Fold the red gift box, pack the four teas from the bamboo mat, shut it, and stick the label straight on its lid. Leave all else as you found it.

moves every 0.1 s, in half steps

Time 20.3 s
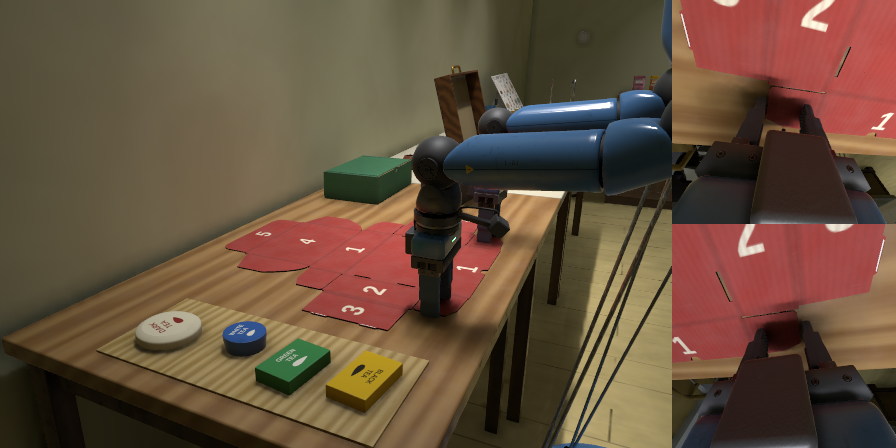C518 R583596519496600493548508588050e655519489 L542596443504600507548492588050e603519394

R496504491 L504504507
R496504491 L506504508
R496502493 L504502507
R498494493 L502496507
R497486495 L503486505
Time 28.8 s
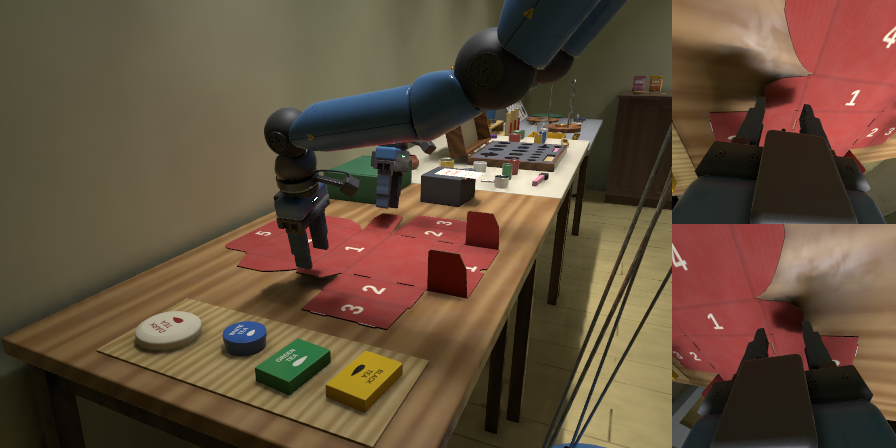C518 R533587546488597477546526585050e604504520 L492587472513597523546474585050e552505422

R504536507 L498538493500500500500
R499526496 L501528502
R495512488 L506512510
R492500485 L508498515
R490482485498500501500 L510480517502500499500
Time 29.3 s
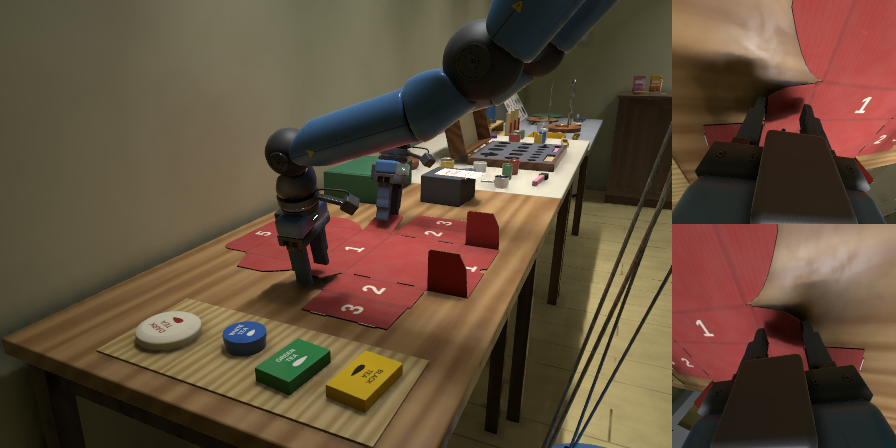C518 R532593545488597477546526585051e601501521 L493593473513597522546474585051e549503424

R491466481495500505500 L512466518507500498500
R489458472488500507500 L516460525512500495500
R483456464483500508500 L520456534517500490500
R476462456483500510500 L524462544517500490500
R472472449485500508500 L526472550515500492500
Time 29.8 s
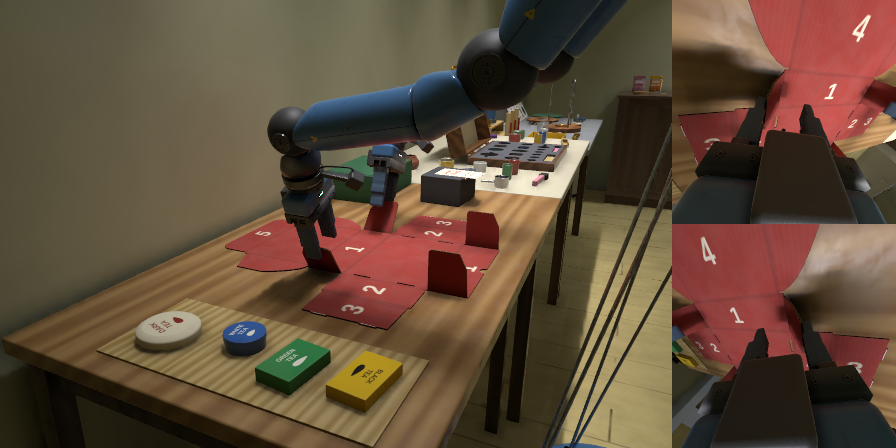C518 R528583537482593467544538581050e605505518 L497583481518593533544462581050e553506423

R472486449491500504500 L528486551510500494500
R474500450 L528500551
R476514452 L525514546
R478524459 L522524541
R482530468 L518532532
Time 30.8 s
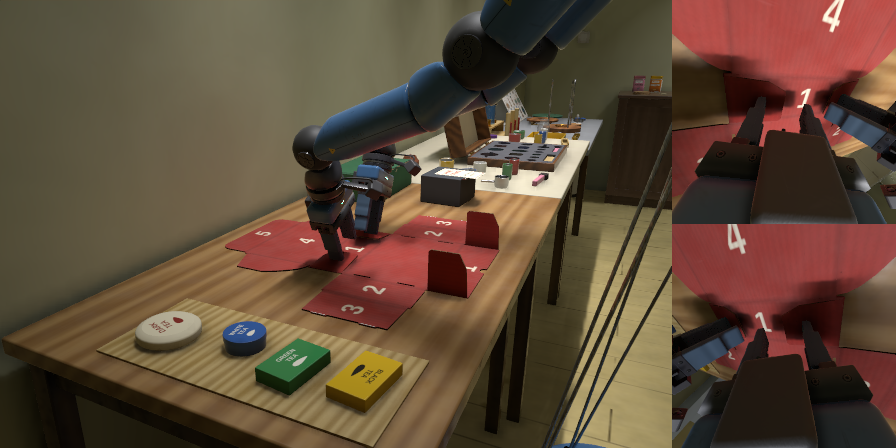C518 R518591520480591463543542580050e595499515 L506591498520591537543458580050e550500433

hold
hold
hold
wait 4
R502496501 L502498501
R504472499505500497500 L503474497493500502500
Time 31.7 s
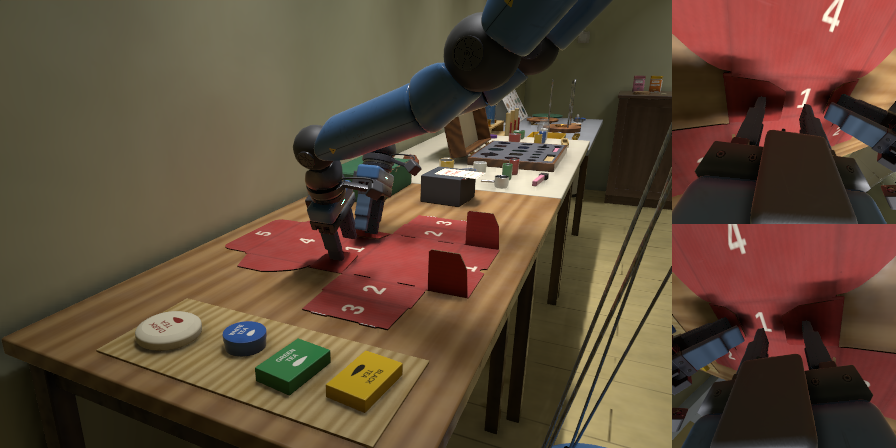C518 R519590520480591464544541580050e595500514 L507591498520591536543459580050e551500433

R508446500512500495500 L504446493488500507500
R517434498515500492500 L507434488485500508500
R540440498519500491500 L521438466483500510500
R566452501522500489500 L535450445480500511500
R590472505517500490500 L545472423481500509500
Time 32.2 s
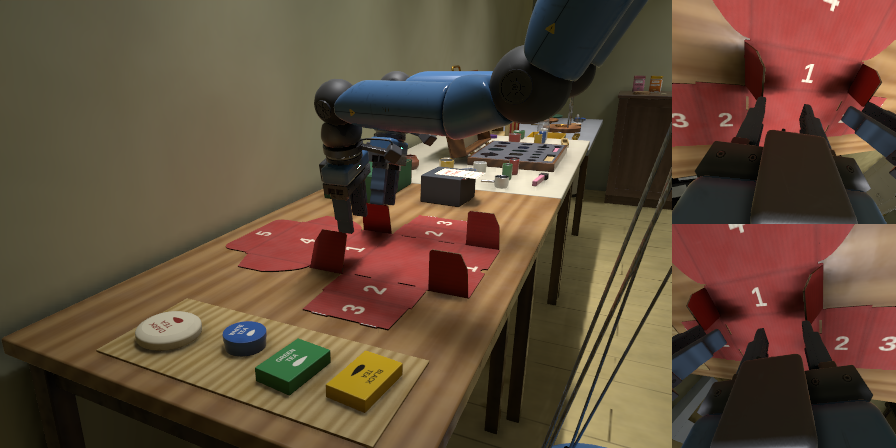C518 R530575520488597480546524585050e610510506 L512576488511597521546476585050e564510425

R603490511513500491500 L548488407486500507500
R610498515512500493500 L547498401488500505500
R606502522512500493500 L540502399488500505500
R584514549508500494500 L504512402491500504500
R562524579505500495500 L465524406493500502500
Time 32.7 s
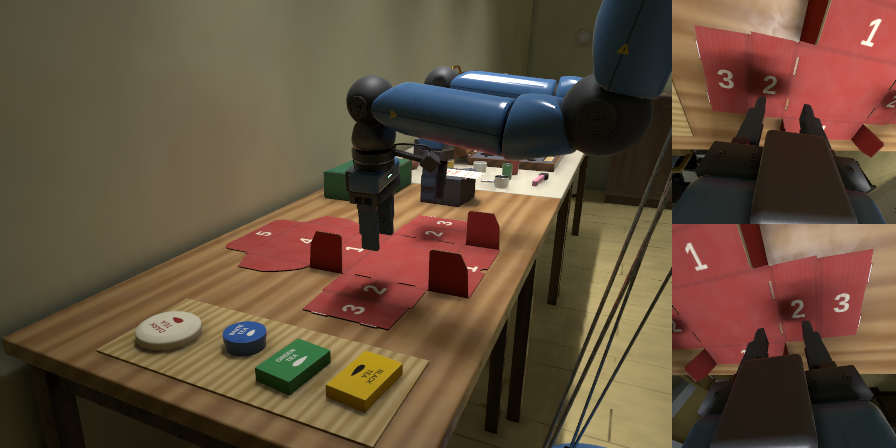C518 R556577529493599489547513587050e631518501 L519576461506599512547487587050e581518409

R550530592505500495500 L448532407493500502500
R545534593505500497500 L448536409493500502500
R542542584505500497500 L455542420493500502500
R536546566505500497500 L464544434495500503500
R521534537 L481532462
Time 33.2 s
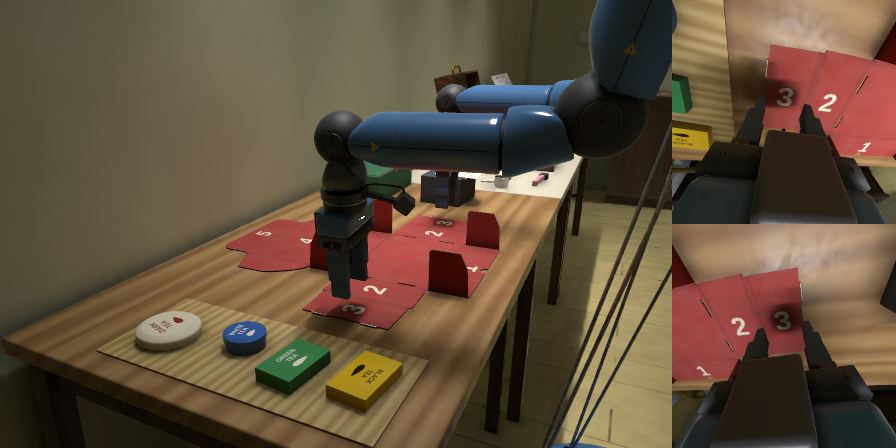C518 R567587550496600492548509587050e632517505 L507587440505600507547491588050e578518406

R507518512 L493518486
L499508498
R500502500
hold
hold
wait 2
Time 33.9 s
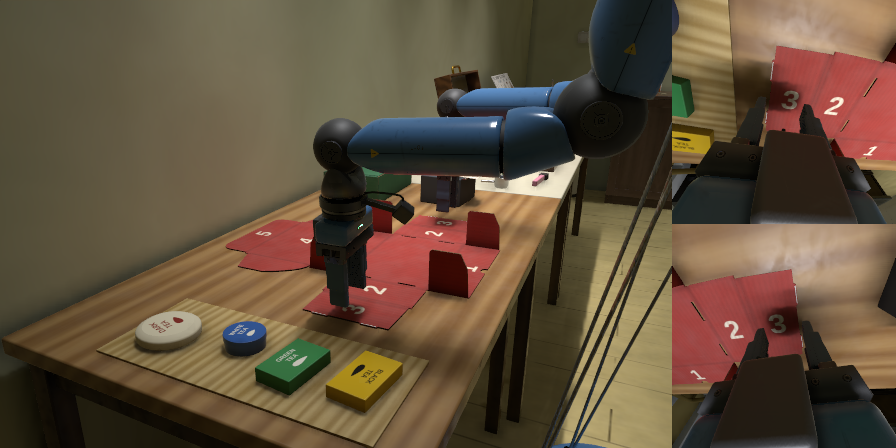C518 R567589551496600493548508587050e632517506 L507589439504600507547492588050e578518406

R500522500 L502522501
R501544498 L502544501
R501538498 L501540502
R498522499 L499522502
R497510497 L503508505
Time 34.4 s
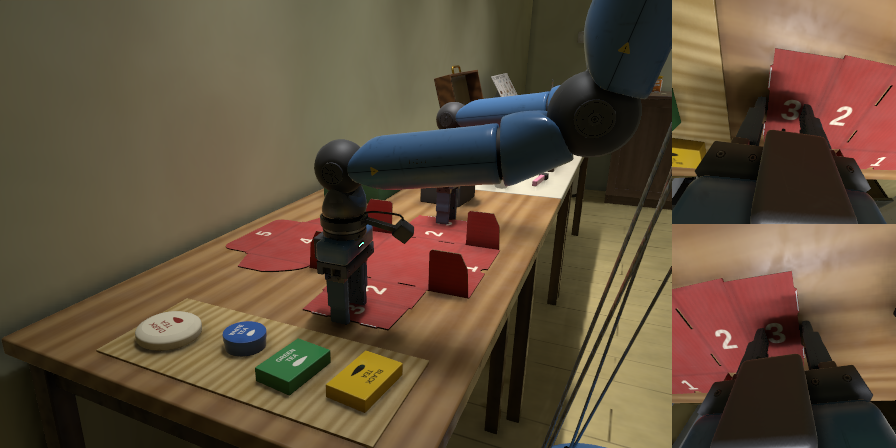C518 R567596551496600493548508587050e630517507 L507596440504600507547492588050e576517407

R498504493 L505504505
R496502491 L504504507
L504502507
R497496495 L504496507
R497486495 L505486505
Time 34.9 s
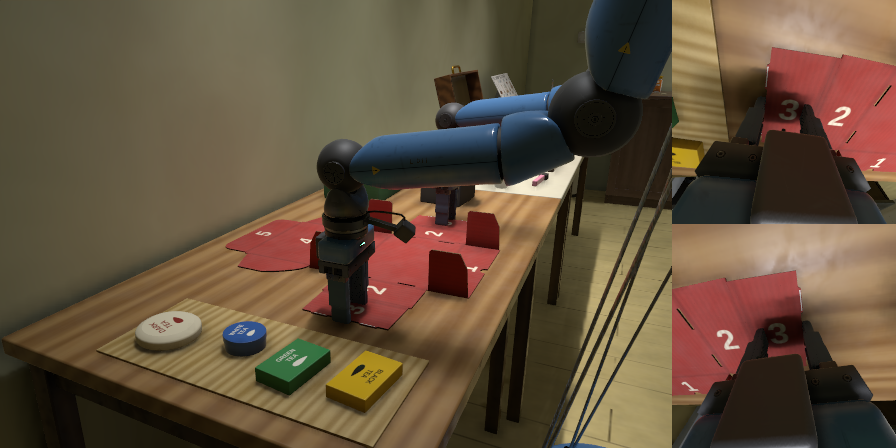C518 R567596550496600494548507588051e630517506 L508596441503600506547493588051e577518407

R498474493 L506474508
R496466491 L508466510
R494460484493498504500 L510460515509502496500
R491458479485498508500 L511460520515502492500
R488462476483500510500 L515462523517500490500
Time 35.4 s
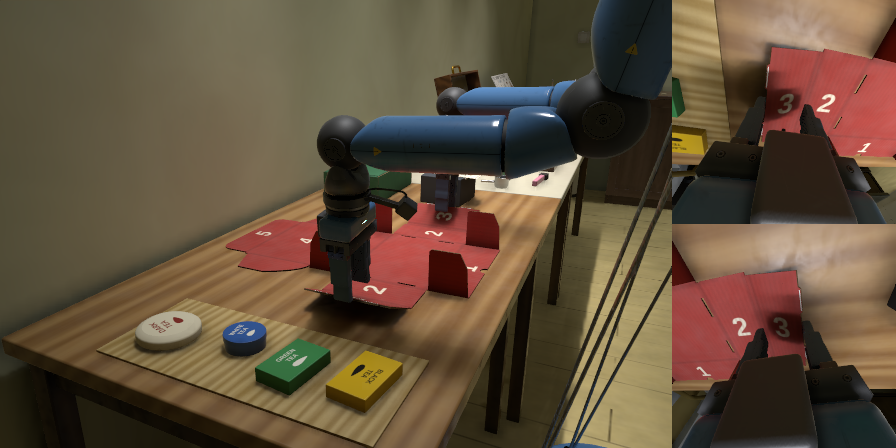C518 R566587548494599490547512588051e632517505 L509587443506599510548488587052e578518406

R486466474483500508500 L516464527517500490500
R487472472488500505500 L517472527
R488482476493500504500 L515482523505500495500
R501496502491500504500 L501496498508500494500
R517512529488500505500 L485512469512500493500
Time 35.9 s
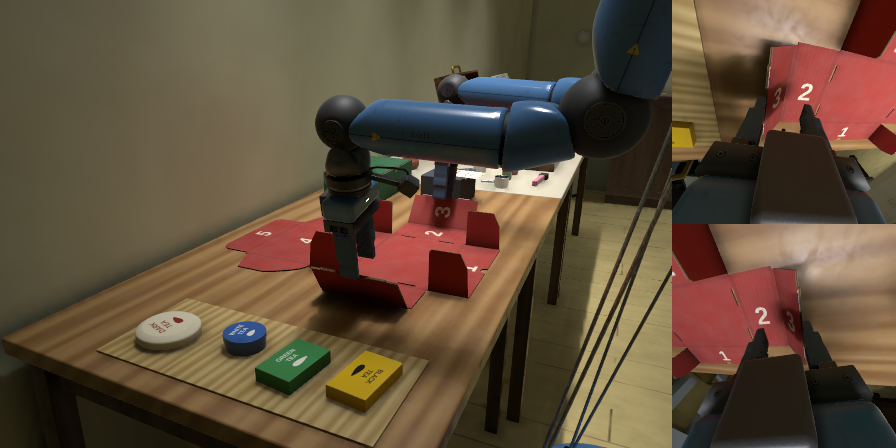C518 R564581544489598481546522586050e632518505 L511581447511598519547478586050e578518406

R522540541 L478540459
R519562536498500501500 L481562464
R510554517 L490554483
R500534500 L500534500
R494514490 L506514510
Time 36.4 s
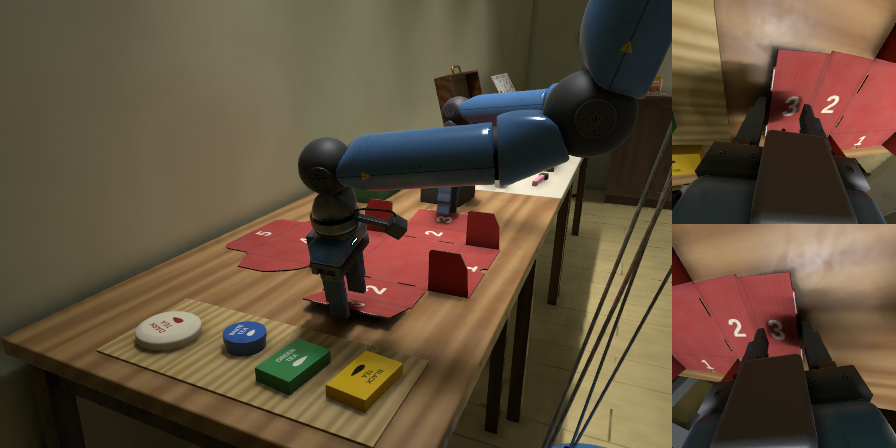C518 R567593551488597477546526585050e630516510 L507593440513597522546474585050e575517405

R494498484499500502500 L508498515502500501500
R493478481497500503500 L510478517504500499500
R489464478493500502500 L513464520507500496500
R485462471493500502500 L517462527
R485466471495500503500 L517466529505500497500
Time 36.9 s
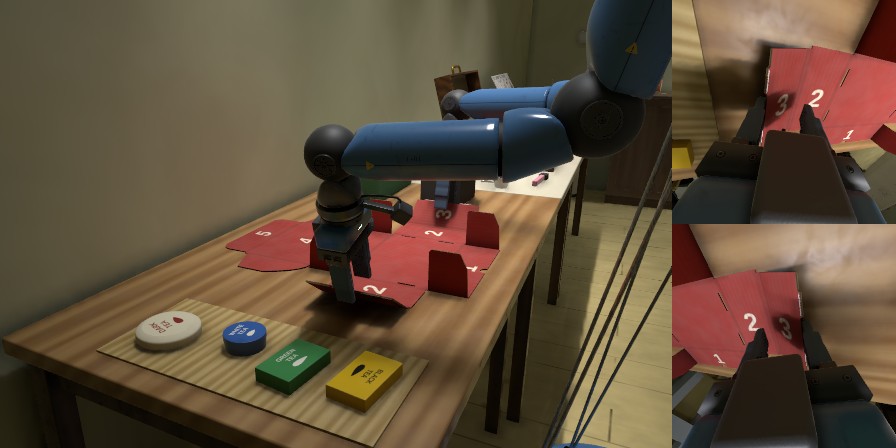C518 R565587546486596475546529584051e631517508 L510587445514596526545471584051e577518405

R491480479 L511480520
R496492491498500501500
hold
R500500500498500499495 L500500500501500498495
hold
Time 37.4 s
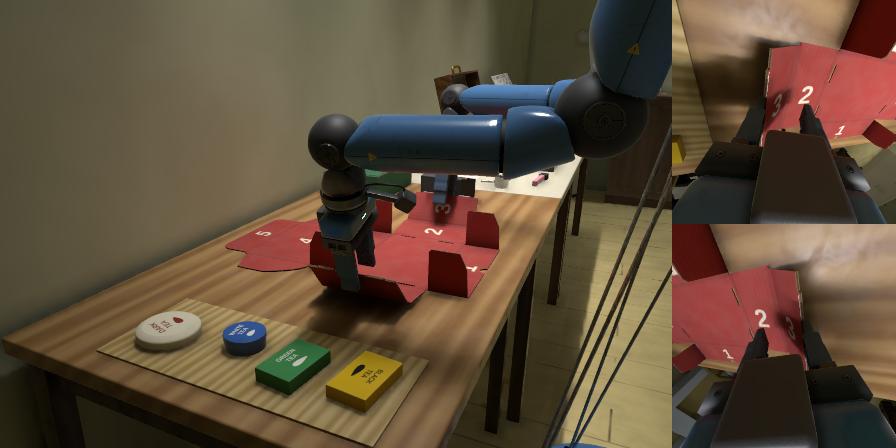C518 R563584543485595473545531584050e632517507 L512584447515595527545469584050e577518405

hold
L500498500500500500495
hold
R500500500500500500495 L500500500500500500495
hold
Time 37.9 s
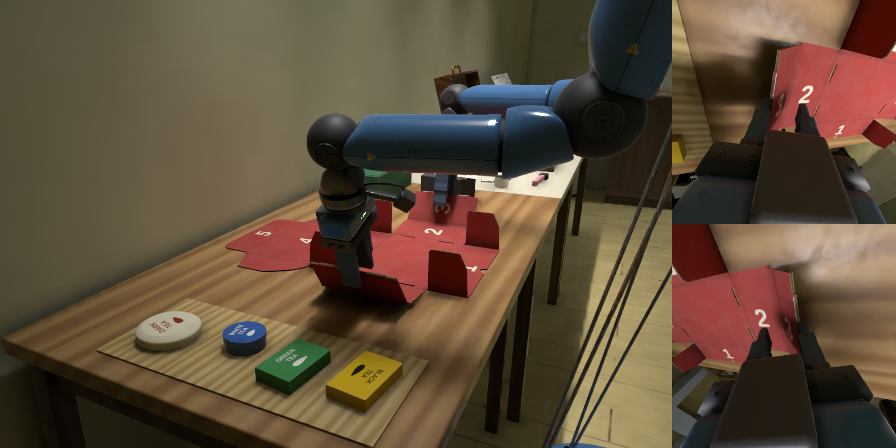C518 R563584543485595473545531584041e632517507 L511584447515595527545469584037e577518405

R500500500500500500495 L501500502500500500495
hold
R500500500500500500495 L500500500500500500495
hold
R499500498500500500495 L501502502500500500495
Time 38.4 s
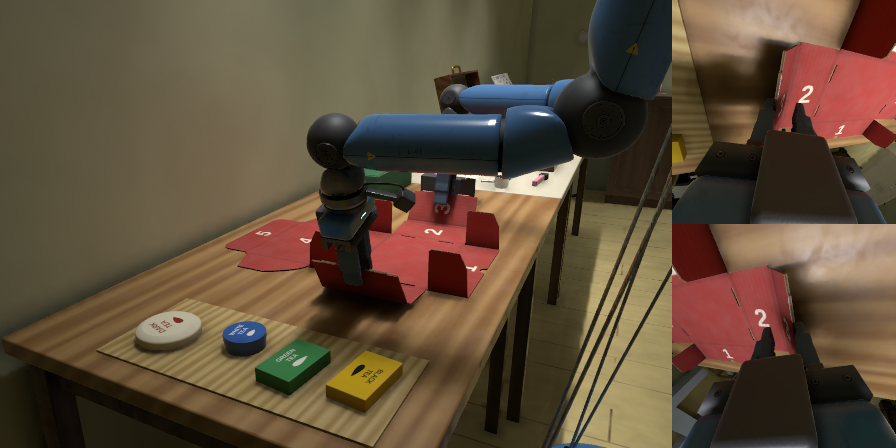C518 R564584543485595473545531584032e632517507 L511584447515595527545469584028e577518405

L501500502
R501502498500500500495 L502500501502500501495
R500502500
R500500500500500500495 L500502500500500500495
hold
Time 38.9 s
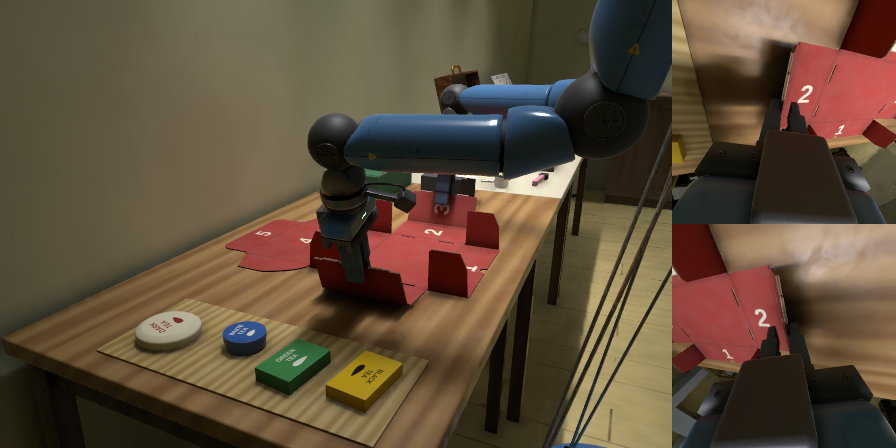C518 R564584543485595473545531584018e632517507 L511584447515595527545469584014e578518405

R499500498500500500495 L501500502500500500496
hold
R501502498499500502496 L499502502500500500497
L500502500
R500502500500500500497 L500500500500500500497
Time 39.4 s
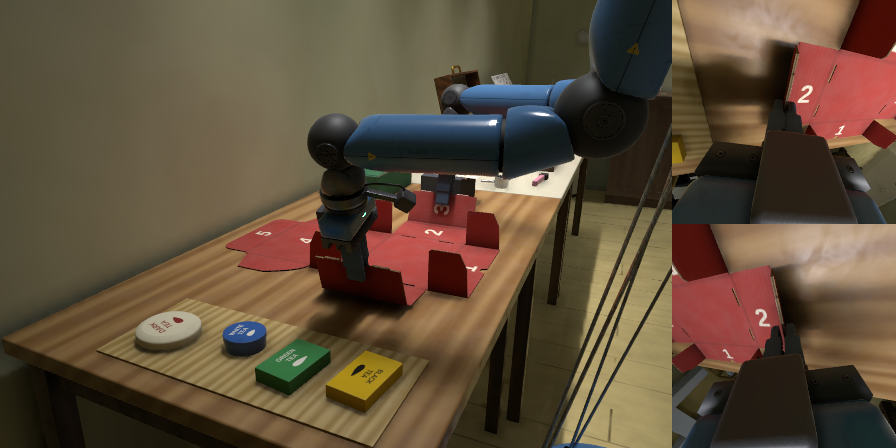C518 R564584543485595473545531584008e632517507 L511584447515595527545469584005e577518405

hold
R500500500500500500497
hold
hold
R500498500503500497505 L500498500496500501505
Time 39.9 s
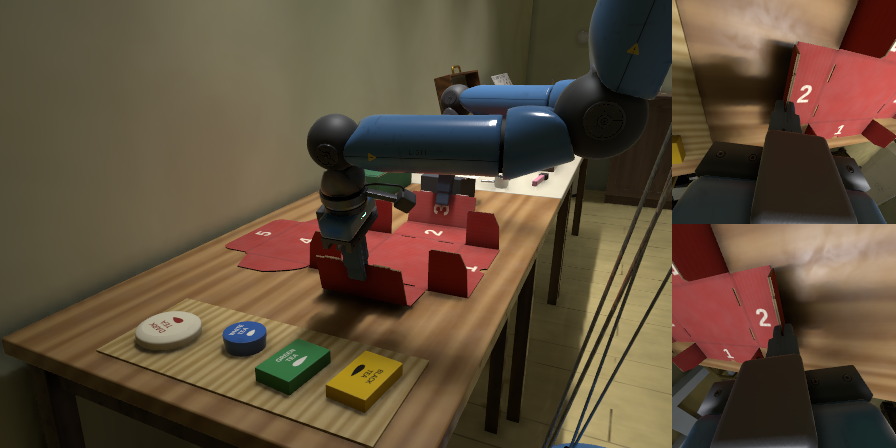C518 R563584543485595472545532583002e632517507 L512584447515595528545469584002e577518405

R495486495515500492500 L504486507485500508500
R493472488527500484500 L507474514474500514500
R491470481532500482500 L510470517469502516500
R490472477531500484500 L513470520469502516500
R486470474529500485500 L516468525471500517500
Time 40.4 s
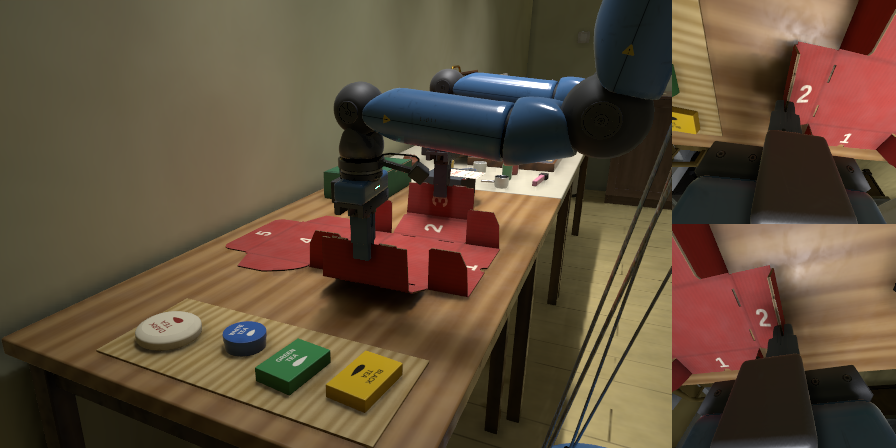C518 R561577538499600499548502588002e632518502 L514577452501600502547498588002e581518408

R483466471526498486500 L516466531473500516500
R482466468522500487500 L516466533476502512500
R481468464518500488500 L517468536481502509500
R481470462510500492500 L521470537
R483474464 L520474534
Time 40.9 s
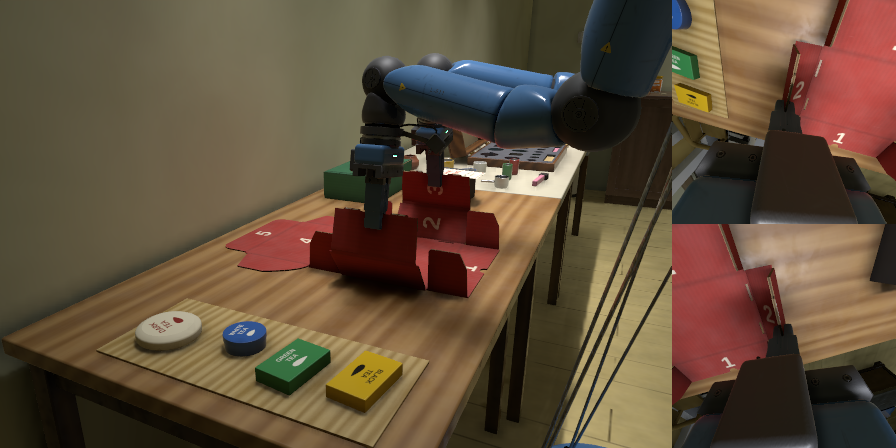C518 R556568529509598516547482586002e628517499 L519568461492598484547518586002e580517414

R492486485491500504500 L508486515507500496500
R504498507483500508500 L496498493515500492500
R514510525475500514500 L486510475524500488500
R520516534471500517500 L482516466529500485500
R521520537469500516500 L481522462532500482500
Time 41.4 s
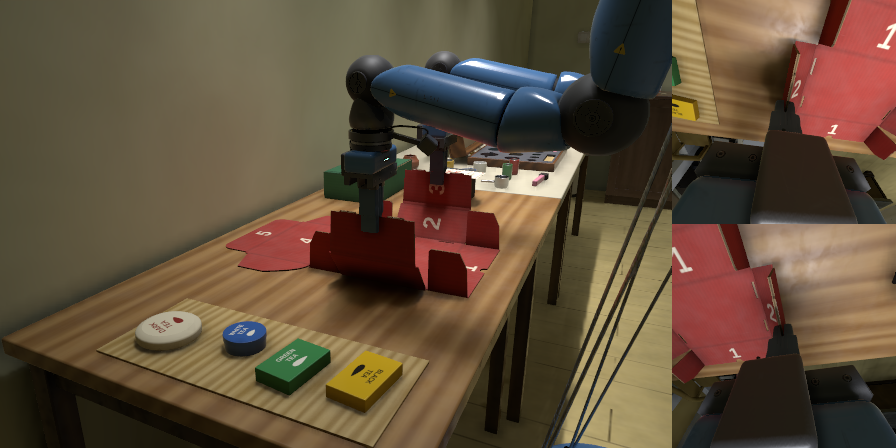C518 R559570534497600495548506588002e631518501 L516570457503600504548495588002e580518410

R519524536469500516500 L481526464532500482500
R518530534471500517500 L482528466531500484500
R515530531473500516540 L483528471526500486540
R507518519485500508500 L490518483515500492500
R502504507498500501500
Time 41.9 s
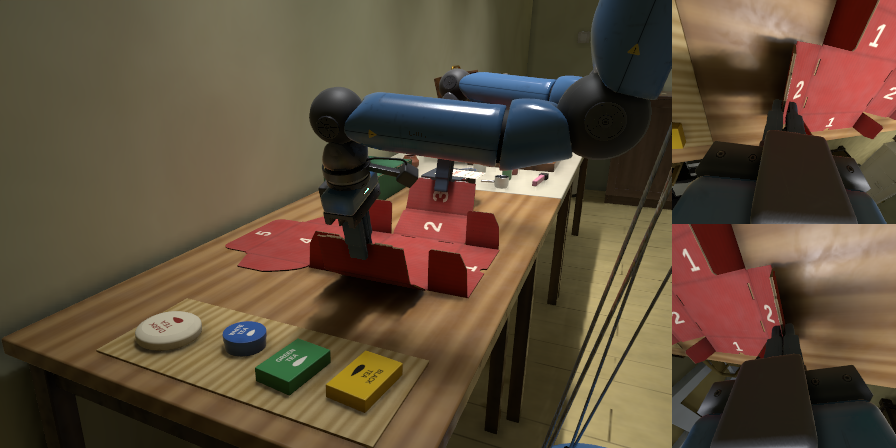C518 R562576541485595472545531584013e632517506 L513576450515595527546468583016e578518405

L501500498
hold
hold
R502492501 L500492500
R503456505507500496500 L497456495493498504500
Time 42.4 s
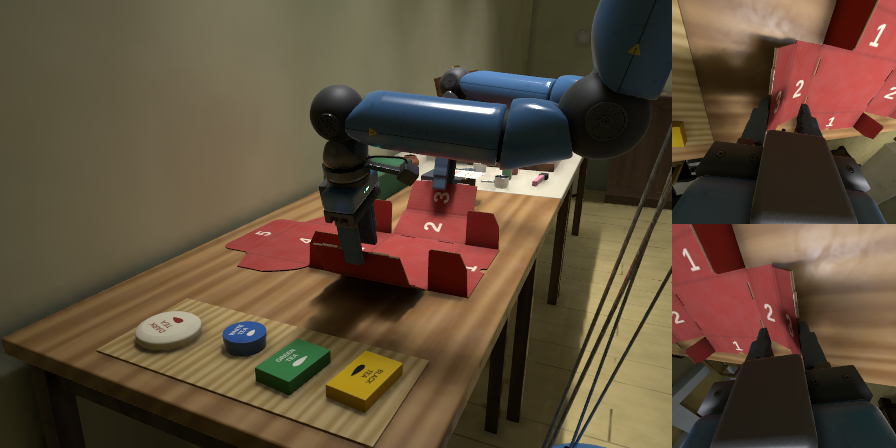C518 R563574541486595474545530584042e632518506 L513574449515595526546470584042e578518405

R497424510512500493500 L503424490487498509500
R463444507515500492500 L541446492490500516500
R426482499515500490500 L584484496492498521500
R408500496513500489500 L604502499494498523500
R406502495513500489500 L604506499495498526500
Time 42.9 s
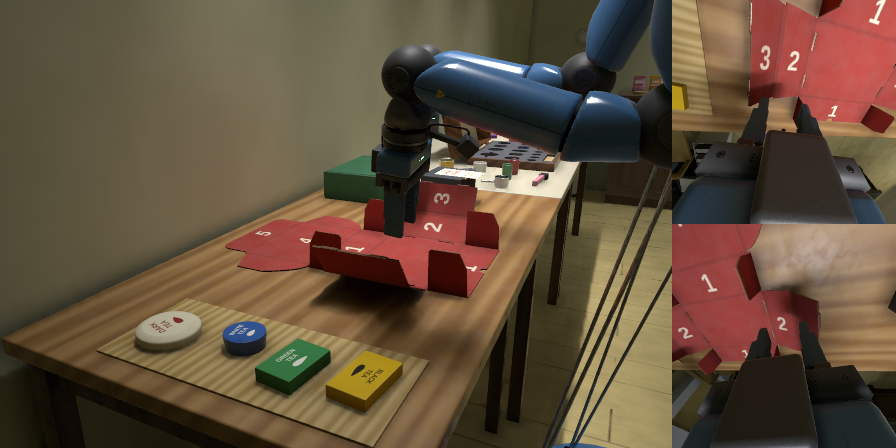C518 R546565542495599487547514587042e621514509 L530565448496598518548486587042e596520398

R406502495515500492500 L602506498495498526500
R408502496513500491500 L600504498496498524500
R417504494511500490500 L589508499498498524500
R429510493510500492500 L574516503502498525500
R457524491505500495500 L545528510509500527500
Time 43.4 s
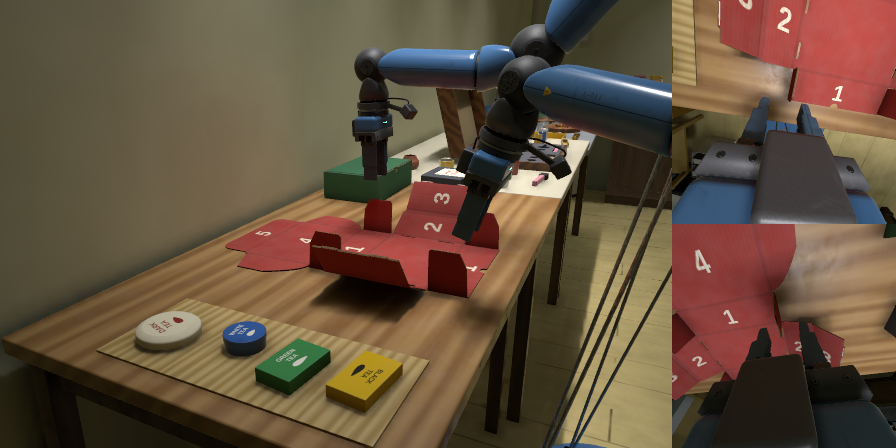C518 R524567540504600498548500588042e597502513 L554568448471594515548500588042e612514373

R481534487501500498500 L519536513515500529500
R495532488499500498500 L509534513514500525500
R498522491 L506524510512500518500
R497512495 L504514507507500512500
R499508498498500499500 L501508504504500507500
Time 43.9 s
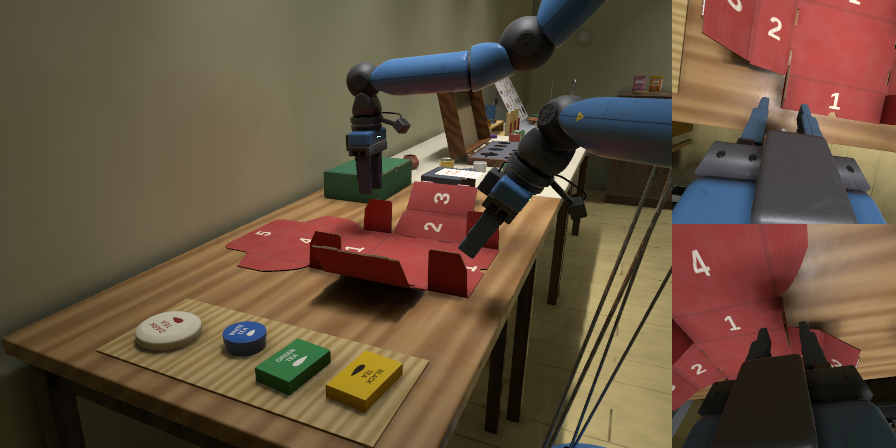C518 R522574537506600497548500588042e593498513 L556575451454585525548500588042e608511362

R498504499 L499504502
hold
hold
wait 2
R502498501
hold
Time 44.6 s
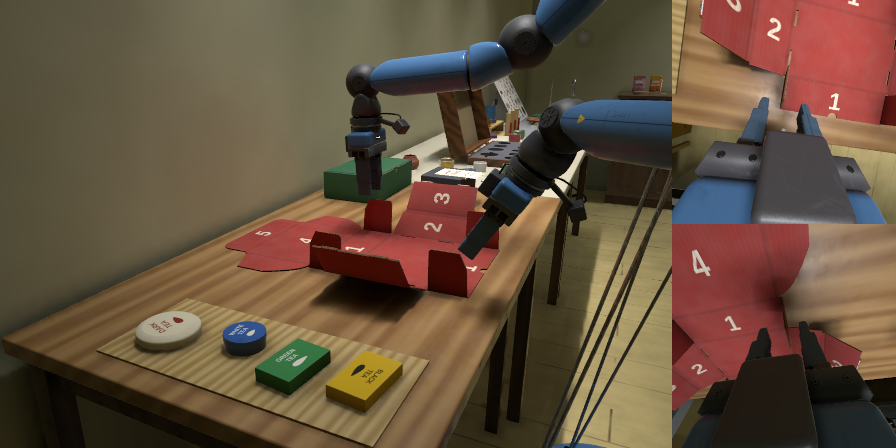C518 R522574537506600497548500588042e592498513 L556575451454585525548500588042e607511362

hold
hold
R504528501 L488524507
R506554502 L475546514
R502548501 L476542512
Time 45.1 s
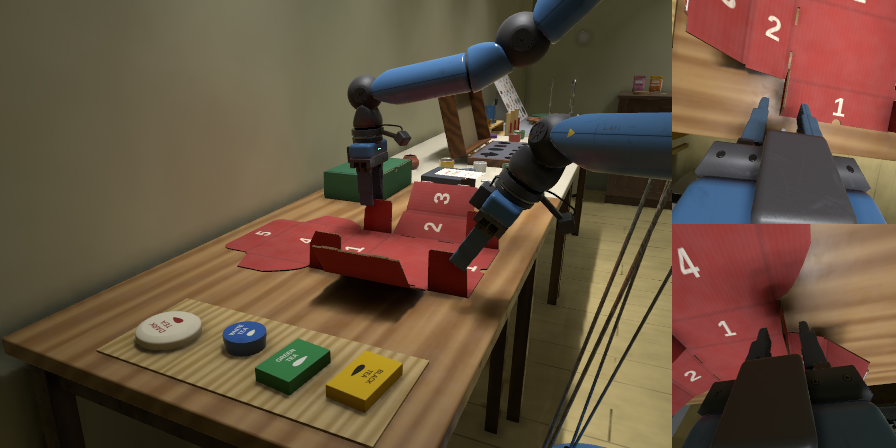C518 R523581538506600497548500588042e591496514 L552582453454585525547500588042e608513366

R499530498500500500495 L483524508500500500495
L493512502
R501502496
L502498499500500500495
hold
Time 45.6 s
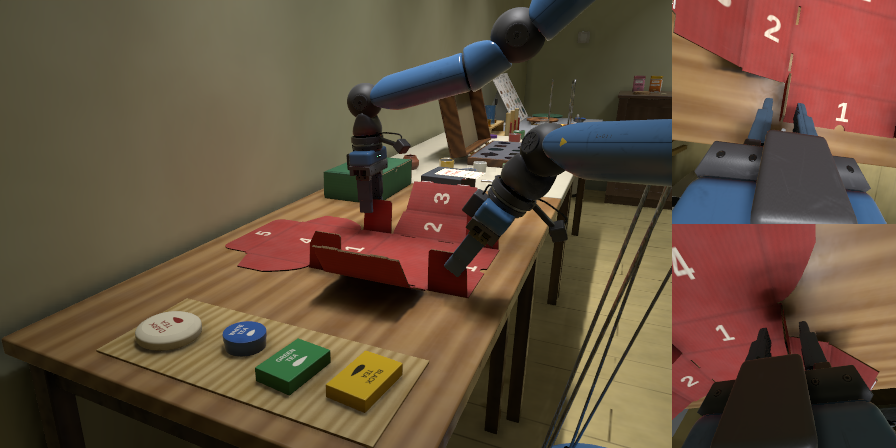C518 R523584537506600497548500588042e589494514 L551584454454585525548500588032e608513368

L500500500500500500495
hold
R499500502500500500495 L500500500500500500495
hold
R500498500500500500495 L500498500500500500495
